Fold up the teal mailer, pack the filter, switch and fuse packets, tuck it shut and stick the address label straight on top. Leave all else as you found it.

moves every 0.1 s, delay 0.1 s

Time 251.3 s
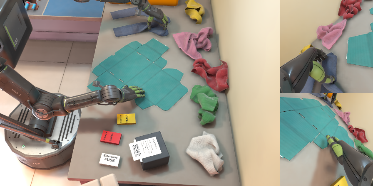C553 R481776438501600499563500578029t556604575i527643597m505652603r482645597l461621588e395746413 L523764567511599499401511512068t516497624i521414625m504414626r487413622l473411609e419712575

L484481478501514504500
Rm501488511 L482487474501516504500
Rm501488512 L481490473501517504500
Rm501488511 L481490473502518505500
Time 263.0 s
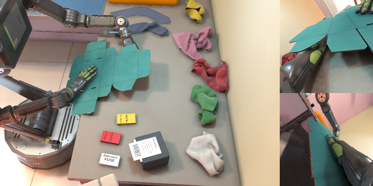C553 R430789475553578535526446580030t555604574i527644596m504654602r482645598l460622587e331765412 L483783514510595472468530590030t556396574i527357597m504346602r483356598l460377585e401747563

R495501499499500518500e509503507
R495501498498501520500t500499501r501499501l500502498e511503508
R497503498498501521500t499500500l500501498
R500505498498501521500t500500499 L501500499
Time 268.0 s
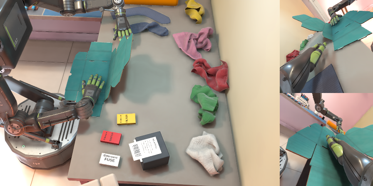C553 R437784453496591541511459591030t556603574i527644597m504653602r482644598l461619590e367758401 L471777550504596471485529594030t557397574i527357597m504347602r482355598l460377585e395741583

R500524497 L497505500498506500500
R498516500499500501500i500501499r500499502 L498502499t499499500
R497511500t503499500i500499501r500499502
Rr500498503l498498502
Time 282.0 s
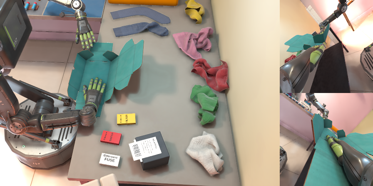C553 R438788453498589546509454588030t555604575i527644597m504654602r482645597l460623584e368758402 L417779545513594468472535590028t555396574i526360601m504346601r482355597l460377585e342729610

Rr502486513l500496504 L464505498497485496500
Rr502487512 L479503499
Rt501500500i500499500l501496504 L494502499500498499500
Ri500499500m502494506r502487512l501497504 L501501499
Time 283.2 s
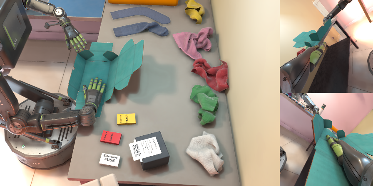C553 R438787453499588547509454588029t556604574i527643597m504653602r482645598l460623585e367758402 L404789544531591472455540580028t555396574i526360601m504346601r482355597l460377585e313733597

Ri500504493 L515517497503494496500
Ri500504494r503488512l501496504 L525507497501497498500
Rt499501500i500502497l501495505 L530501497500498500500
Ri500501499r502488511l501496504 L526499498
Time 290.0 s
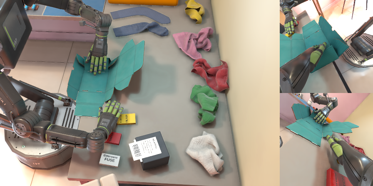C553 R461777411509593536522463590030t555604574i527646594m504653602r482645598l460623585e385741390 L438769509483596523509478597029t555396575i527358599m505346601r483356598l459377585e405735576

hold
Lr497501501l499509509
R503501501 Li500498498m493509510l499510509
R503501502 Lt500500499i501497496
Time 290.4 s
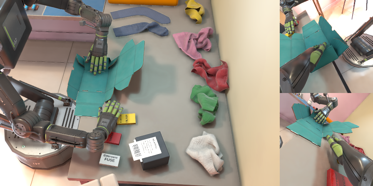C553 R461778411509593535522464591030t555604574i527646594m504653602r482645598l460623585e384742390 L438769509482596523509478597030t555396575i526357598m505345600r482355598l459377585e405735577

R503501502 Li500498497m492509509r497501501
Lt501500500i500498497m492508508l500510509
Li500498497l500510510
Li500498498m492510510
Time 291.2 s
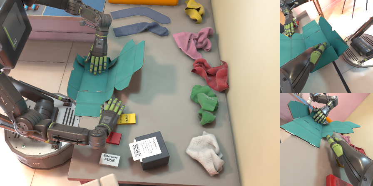C553 R463778416509593536522463590030t555604574i526646594m504653602r482645598l460623585e385742391 L438769509482596523509478597031t556396575i527356596m505346601r482355598l459378586e405735577

R475501519499498501500i501499501 Li500501501
R469496510498495500500i502499501 Lm491512511
R470492507497495500500 Lm491512512r498502501l500509509
R472488511495499499500i503499500 Ll501509509
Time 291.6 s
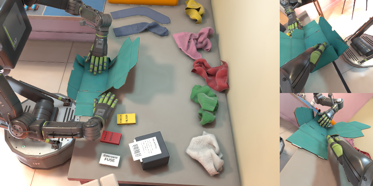C553 R453778423507594533518466592029t555604574i525644596m504653602r482645598l460623585e377748392 L438769509482596523509478597030t556396575i527356596m505346601r482355598l459378586e405735577

R476487518494504496500i503499501 Lm491512512
R483491522496509493500i502499501 Lm491513512r498501501
R489496524497512491500i500500501m502500500 Lr498500500l501509508
R493500523497514490500i499500500 Ll501508508
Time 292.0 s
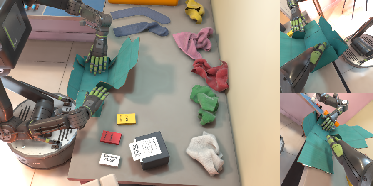C553 R444774430517595526525471592029t555604574i528643597m503652603r482645598l460623585e364752389 L438769509482596523509478597030t556396575i527356597m505346601r482356597l460378586e405735576

R495502521497514490500 Lm491513513r499500501
R498504519497514490500i499501498 Lm491514513
R500505519496514491500i500502497m501502499 Lr499502503
R501507518496514491500m501502498 Lr499502502l501508508
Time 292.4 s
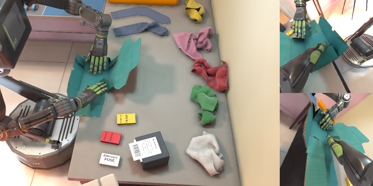C553 R442775438535592515540471587028t555604574i527642600m504652603r482645598l460623585e351758394 L438769509482596523508478597030t556396575i527356597m505345600r482355597l460378586e405735576

R502508516495514491500
R503509515495514492500m500501499 Lm491515514
R504508512495513493500m500502498 Ll501507507
R503505507m500502497
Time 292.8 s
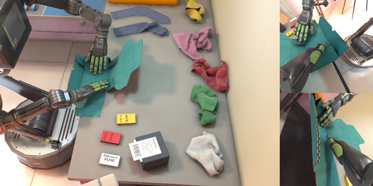C553 R443778445548588501553470579028t555604574i527641600m505653603r482645598l460623585e342764405 L438769509482596523508478597030t556396575i527356597m505346601r482355597l460378586e405735576

R502501501499500500500m500501498
R501497492502493504500m500501498 Lm490516515r500502502
R499494486504488508500m500500499e517489469
R499492483505485510500m500499501e521486467 Ll501507506
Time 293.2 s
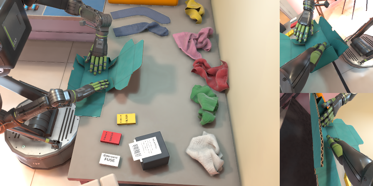C553 R443777444547588502551471581029t555604574i527641600m505655599r482645598l460623585e341764406 L438769509481596523508478597030t556396575i527356597m505346601r482355597l460378586e405735576

R500492483505485511500 Lr500502503l501506506
R502493482505486511500 Lm490517515
R503495480505486511500m499499501 Ll501507507
R504497478505487512500m499499502 Ll501506506
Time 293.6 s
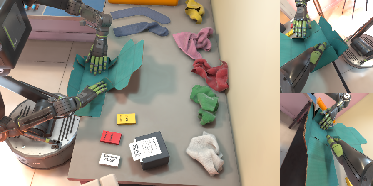C553 R442774436529594520536471589028t555604574i527641600m505654601r482645598l460623585e353756391 L438769509481596523508479597030t556396575i527356597m505346601r482355597l460378586e405735576

R503499476504488512500
R498502472504491511500 Lm490517515r499502502
R489505468504495509500
R475507469502500505500 Lm490518516
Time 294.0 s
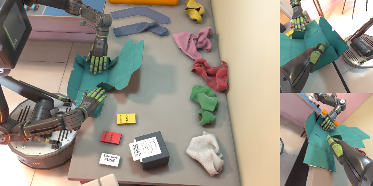C553 R440774426512595528528470591028t555604574i527641600m504654602r482645598l460623585e360752386 L438769509481596522508479597030t556396575i527356597m505346601r482355597l460378586e405735576

R462506473501503502500
R453503480500505501500 Lm489518516l500505505
R450501487498506501500e441496495
R448501496498507501500 Lr500502502
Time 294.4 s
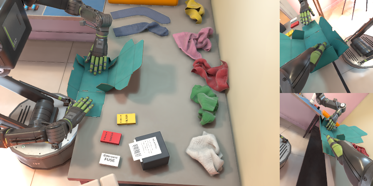C553 R423776415511595529533469589028t555604574i527641600m504653602r482645598l460623585e344749381 L438769509481596522508479597030t556396575i527356597m505346601r482355597l460378586e405735576

R448501503499507501500
R448501506499507502500 Ll501504505
R455502506499506502500 Lm489519516
R475501504
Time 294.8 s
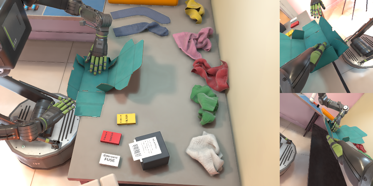C553 R400776416513596525543471586028t555604574i527641600m504653602r482645598l460623585e317747384 L438769509481596523508479597030t556396575i527356597m505346601r482355597l460377586e405735576

R493501502499501501500 Ll501504504
Lm490519517
hold
hold
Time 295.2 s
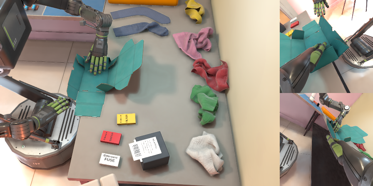C553 R396776416513596524545472585028t555604574i527641600m504653602r482645598l460623585e309745387 L438769509481596522508479597030t556396575i527356597m504346601r482355597l460378586e405735576

R495501517501501500500 Lm490520517
R491503531501503500500
R503507528
R521510516 Lm490520517
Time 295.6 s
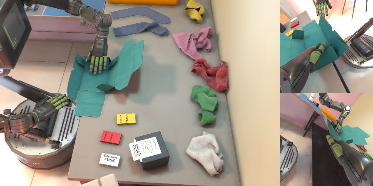C553 R394777424514596525547472584028t555604574i527641600m504653602r482645598l460623585e306746391 L438769509481596522508479597030t556396575i527356597m504346601r482355597l460378586e405735576

R533507505501499500500e532515497 Lm490521518
R536500500501496499500r500501499
R536490501501491499500 Ll500503504
R534484505501487501500 Lr501502503
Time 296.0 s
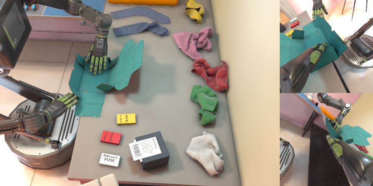C553 R406779426514596526543471585028t555604574i527641600m504653602r483645598l460623585e318751390 L438769509481596522508479597030t556396575i527356597m504346601r482355597l460378586e405735576

R529485507501485502500r499501498 Ll500503503
R524490507501484503500m499500499r500501498 Lm490522518l500505505
R520493507501483504500r500499500 Lr500502502
R519495508501482505500m499502498r500499501 Lr500501501l500502502
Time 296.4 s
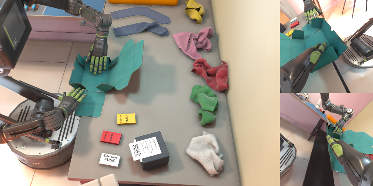C553 R417774429504595529523470593027t555604574i527641600m505651605r482646596l460623585e340751383 L438769509481596522508479597030t556396575i527356597m504346601r482355598l460378587e405735576

R517497509501483507500m499503496 Ll500502502
R515498510500484508500m500504495 Lr501502502
R514499511500484508500 Ll500502502
R513501513500484508500m500502498e542493511
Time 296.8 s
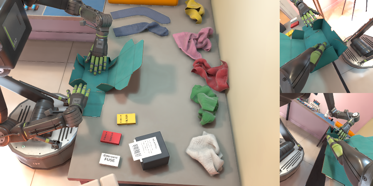C553 R423772433487595529502471596028t555604574i527641600m504653602r482645597l460623585e360750384 L438769509481596522508479597030t556396575i527356597m504346601r482355597l460378586e405735576

R511502514499484509500m500501499e540489509 Lm490523519l500502501
R509503513498484510500e538487509
R507505512498485510500e535490514
R506506513498485510500 Ll500501501
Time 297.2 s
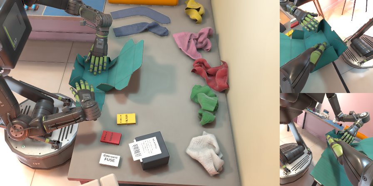C553 R426773438467592523483471594028t555604574i527641600m504654601r482645597l460623585e377745388 L438769509480596522508479597030t556396575i527356597m505346601r483355597l461378585e405735576

R504507513497485510500 Lr500503503l499500501
R504507511497486509500m501500500
R502505506498491505500i500502497m501500501 Lm489524520l499501502
R501502502499498501500 Lr500503504
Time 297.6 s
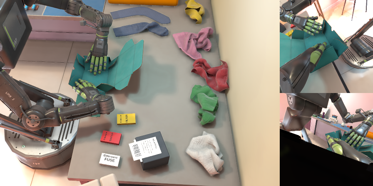C553 R427776442451587512468470590029t555604574i527641600m505655600r482645597l460623585e390743398 L438769509480595522508479597030t556396575i527356597m505346601r482355597l460377585e405735576

R499497495501506496500i500503496m500499501 Ll500502502
R499494490502512491500m500498502 Lm489525520l500501501
R498493487502515489500 Ll500501501
R497493487502516490500i500503497m500499500 Ll500502502
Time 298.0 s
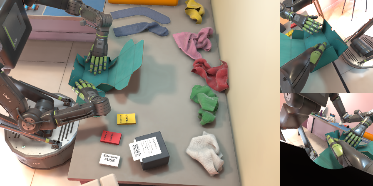C553 R427775440460590518475471592028t555604574i526641600m505654602r482645597l460623585e387743394 L438769509480596522509479597030t556396575i527356597m504346601r482355597l460377585e405735576

R495495487502516490500
R493497487502515490500i500503497 Lm490525520
R492498487502515490500i500502497
R491499487501516491500 Lm490526521l500502502
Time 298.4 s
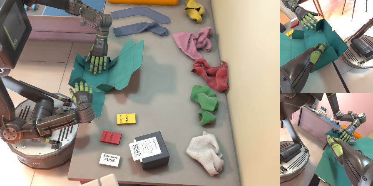C553 R425773434480594527493471595029t555604574i526644597m505653601r482645597l460623585e372745384 L438769509480596522508479597030t556396575i527356597m504346601r482355597l460377585e405735576

R489501487500516491500m500500501
R487503488500516491500i501501498
R486505486500516493500 Lr500504504
R486506483501517494500i500501498 Ll500502503
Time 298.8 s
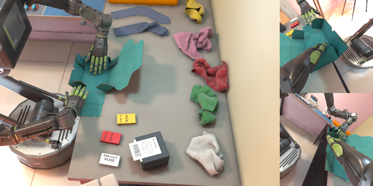C553 R420774428502595530514470594028t555604574i527642599m505653602r482645597l460623585e348744376 L438769509480596522508479597030t556396575i527356597m504346601r482355598l460377585e405735576

R486508479504517495500i500502497
R482510478506517496500 Ll500502502
R474510487506517496500 Lm490526521l500502502
R466508498504517496500 Ll500501501
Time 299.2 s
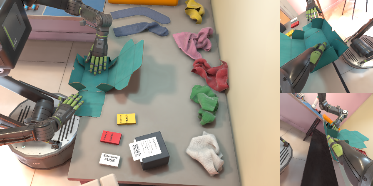C553 R413777420515593534533463587028t555604574i526641600m505653602r482645597l460623585e331743376 L438769509480596522508479597030t556396575i527356597m504346602r482356598l460378586e405735576

R462507506503517495500 Lr501503503
R463506508503515495500
R477504505501510497500 Ll500502502
R493502502
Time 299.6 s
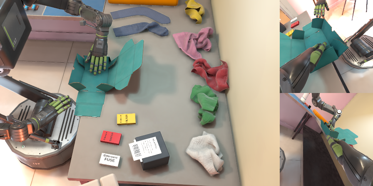C553 R398779421530589533549456575028t555604574i526641600m505653602r482645597l460623585e304742388 L438769509480596522508479597030t556396575i527356597m504346602r482355597l460377585e405735576

Lm490527520r501503504
R502500501
R501502501500500500500
R500514503498504498500 Lr500503503
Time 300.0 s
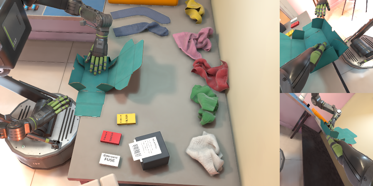C553 R397779422531589532550456575028t555604574i526641600m505653602r482645597l460623585e300741391 L438769509480596522508479598030t556396575i527356597m504347601r483355598l460378585e405735576

R499527504497508495500 Lm490527521
R500533504496509494500
R504531504495509494500
R515520502496506496500 Ll501501501
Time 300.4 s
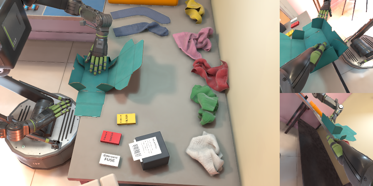C553 R397790422540588524555456571028t555604574i526641600m505653602r482645597l460623585e296744400 L438769509480596522508479598030t556396575i527356597m504346601r482355598l460378585e405735576

R525508500498503499500
R530501499500502500500
R529500499 Ll500501502
R519499499
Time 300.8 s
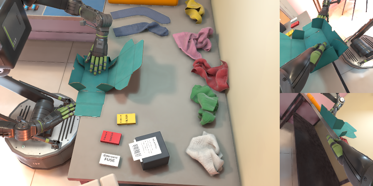C553 R409794422544588520557456569028t555604574i526641600m505653602r482645597l461623585e304751402 L438769509480596522508479597030t556396575i527356597m504346601r483355597l460377585e405735576

R507497500
R501489501 Lm490526521r500502503l500501501
R503480500
R509475495501497502500
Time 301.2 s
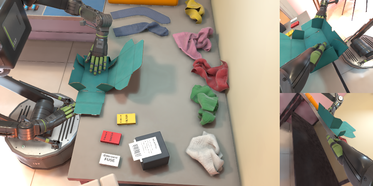C553 R410790422544588520557456569028t555604574i526641600m505653603r483644598l461623585e305751400 L438769509480596522508479597030t556396575i527356597m504346601r482355597l460377585e405735576

R515473491502493504500 Lr500502502l500501500
R516471491504489506500m499502498 Lr500502502l500501501
R514469494505488508500 Ll500502502
R512466498504488510500 Lr500503503
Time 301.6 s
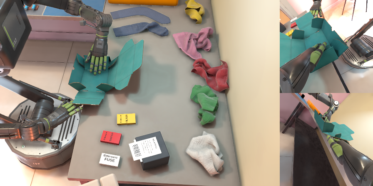C553 R415779419535589528552456574027t555604574i526641600m505651604r482645598l461623585e313749390 L438769509480595522508479597030t556396575i527356597m504346601r482355597l460376584e405735576

R511465503502489510500 Ll499503503
R510466510500491507500i500503497m500502497
R509470517499493504500m500503496 Lr500503503
R509475523498496502500i500503497 Lm490527521
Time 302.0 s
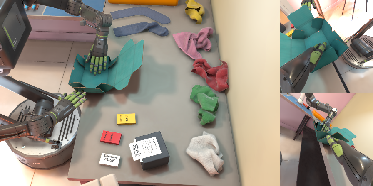C553 R418765422520592534545461580028t555604574i526642599m504652603r482645598l461623585e328744377 L438769509480596522508479597030t556396575i527356597m504346602r482355597l460377585e405735576

R510480527498498501500i501502497m501503496
R511486530 Lr500503503l499502503
R510491532498500501500 Lm490527521
R507497533497500502500i500501498 Lr500503504
